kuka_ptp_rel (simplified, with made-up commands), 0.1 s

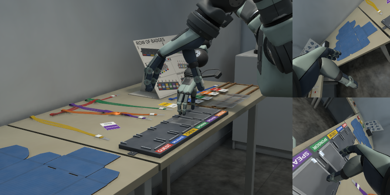R joints 138 25 2 136 -18 6 -86, 361 -134 54, 4 0 -100, 38 93 1, 69, tips 12 -2 105, 20 79 106, 5 80 105, -9 34 56. L joints 155 2 -86 121 -71 -21 -35, 327 458 270, 0 0 -100, -100 0 0, 81, tips 13 10 103, 18 -89 104, 3 -90 105, -11 -90 102. Torso joints 665. Base. Camera 231 1182 427, 20 -95 -24, -98 -21 -2

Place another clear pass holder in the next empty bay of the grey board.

R: PTP_REL {A1 2.65, A2 2.71, A3 -4.64, A4 0.47, A5 -0.09, A6 -2.85, A7 -3.73}
R: GRIP(69.3)
L: PTP_REL {A1 -0.05, A2 0.05, A3 0.07, A4 -0.09, A5 0.02, A6 0.04, A7 0.06}
